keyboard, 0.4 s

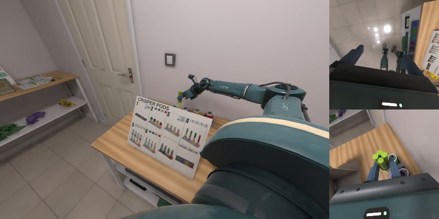R 109 372 665, -57 65 50, 66 0 75, 28. L -469 186 92, 0 100 0, 75 0 66, 110. Base. Head -41 36. Camera 571, 0 58 81, 100 0 0

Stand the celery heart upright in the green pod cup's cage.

R> a24 f12 w57 x6
